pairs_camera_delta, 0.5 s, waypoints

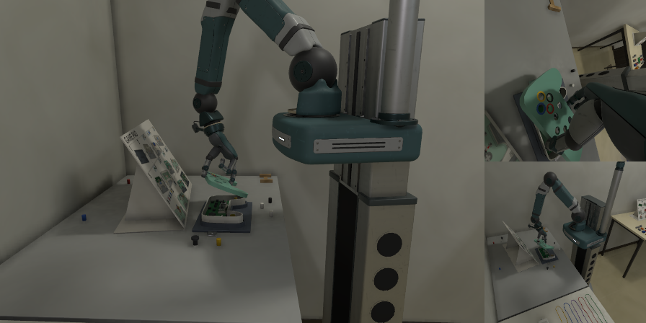R -75 51 1050, -28 93 -23, 90 34 28, 48, tips 15 4 124, 15 91 125, 6 44 63. Base. Camera 1178, -1 -97 -23

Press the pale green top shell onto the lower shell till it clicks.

position x=+0 y=+43 z=-35 rotation rx=+5.8 ry=+19.9 rz=-17.7 grip=-14 thumb thumb_x=+1 thumb_y=+25 thumb_z=-2 index index_x=+2 index_y=-26 index_z=-1 middle middle_x=+0 middle_y=+0 middle_z=+0 | base forward=+0 left=+0 turn_left=+0.0
